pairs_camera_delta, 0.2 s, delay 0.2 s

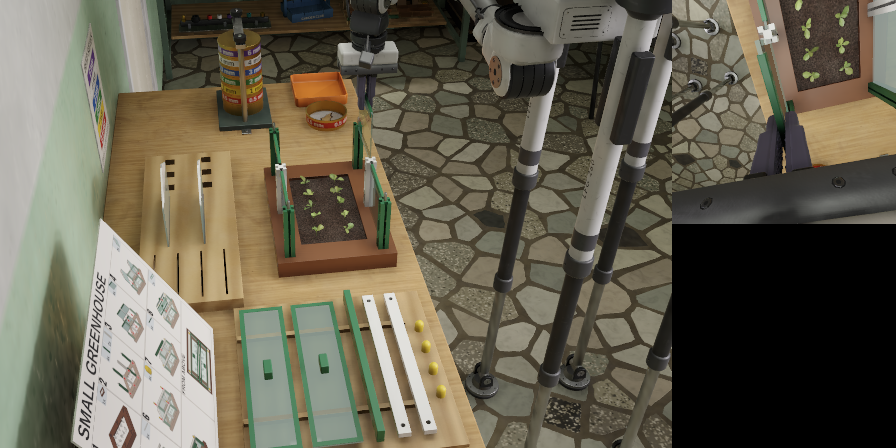R 58 -244 1608, -3 80 60, -99 7 -14, 5. Base. Camera 1013, 1 -79 -61

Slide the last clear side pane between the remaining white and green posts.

position x=-1 y=+42 z=+32 grip=-5
